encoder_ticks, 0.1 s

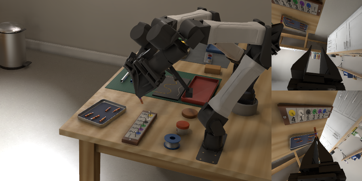R joints 58 55 35 50 85 43, 343 246 109, 27 59 -76, -37 79 49, 4. L joints -36 -33 119 54 67 -25, 282 402 194, 71 4 -70, -5 100 1, 32. Camera -92 1586 811, 28 -85 -44, -94 -34 5
2713,2677,2443,2613,3018,2535,4,1639,1668,3404,2660,2816,1761,32

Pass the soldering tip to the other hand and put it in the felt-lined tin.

2683,2652,2473,2635,2989,2650,0,1709,1635,3440,2648,2799,1730,32
